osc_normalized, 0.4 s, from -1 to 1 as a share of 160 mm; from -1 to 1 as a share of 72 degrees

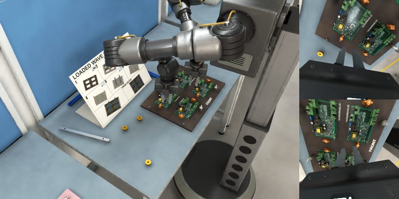R 236 2 86, 0 1 -100, -96 -27 0, 23. L 305 177 88, 0 -1 -100, -96 -27 0, 23. Base. Camera -65 1007 1049, 34 -60 -73, -88 -48 -1

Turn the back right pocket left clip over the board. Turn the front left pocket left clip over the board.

[0.324, -0.032, -0.002, 0.002, -0.004, 0.562, 0.59, -0.323, 0.029, -0.002, -0.001, 0.001, 0.559, 0.59, 0.000, 0.000, 0.000]
